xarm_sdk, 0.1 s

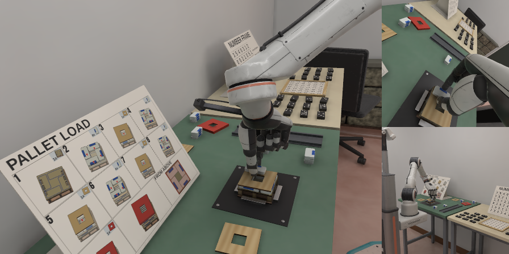R 567 238 65, 0 1 -100, -2 -100 -1, 8, tips 21 47 176, 22 89 178, 9 63 89, -15 60 80, -31 59 72. Base. Camera 419 871 483, 41 -81 -42, -90 -42 -9
arm.set_servo_cartesian([566.8, 237.8, 64.5, -179.7, -0.2, -1.0])
arm.set_gripper_position(48)
arm.move_thumb(21.4, 46.8, 176.3)
arm.move_index(21.7, 88.6, 178.1)
arm.move_middle(8.9, 62.9, 88.9)
arm.move_ring(-14.5, 60.1, 79.9)
arm.move_little(-31.1, 59.1, 72.3)
base.move(0.0, 0.0, 0.0)

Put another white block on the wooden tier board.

arm.set_servo_cartesian([566.9, 237.9, 64.6, -179.6, -0.2, -1.0])
arm.set_gripper_position(0)
arm.move_thumb(21.9, 54.0, 174.5)
arm.move_index(22.8, 81.5, 176.4)
arm.move_middle(8.7, 62.9, 88.9)
arm.move_ring(-14.8, 60.5, 79.8)
arm.move_little(-30.3, 58.5, 73.0)
base.move(0.1, 0.1, 0.0)
